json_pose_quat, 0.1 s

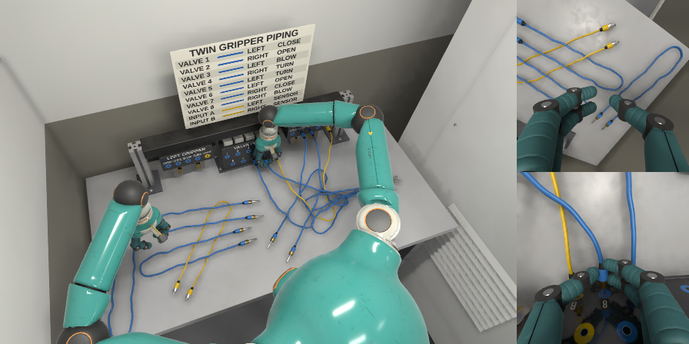R 539 -330 48, -1 1 -100, 46 89 0, 6, tips 0 -13 145, 12 8 146, -12 12 146. L 502 175 201, 1 0 -100, -1 100 0, 15, tips 0 17 146, 12 -16 146, -12 -15 147. Base. Camera 18 294 1128, 39 -43 -82, -72 -69 2
{"right": {"position": [0.539, -0.330, 0.048], "rotation": [0.008, -0.237, -0.971, -0.002], "gripper": 0.006, "thumb": [0.000, -0.013, 0.145], "index": [0.012, 0.008, 0.146], "middle": [-0.012, 0.012, 0.146]}, "left": {"position": [0.502, 0.175, 0.201], "rotation": [0.003, -0.003, 1.000, 0.001], "gripper": 0.015, "thumb": [0.000, 0.017, 0.146], "index": [0.012, -0.016, 0.146], "middle": [-0.012, -0.015, 0.147]}, "base": [0.000, 0.000, 0.000]}

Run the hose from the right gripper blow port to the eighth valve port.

{"right": {"position": [0.542, -0.332, 0.047], "rotation": [0.005, -0.239, -0.971, -0.002], "gripper": 0.000, "thumb": [0.000, 0.000, 0.139], "index": [0.012, -0.001, 0.142], "middle": [-0.012, 0.002, 0.142]}, "left": {"position": [0.503, 0.174, 0.201], "thumb": [0.000, 0.017, 0.145], "index": [0.012, -0.016, 0.147], "middle": [-0.012, -0.016, 0.146]}}
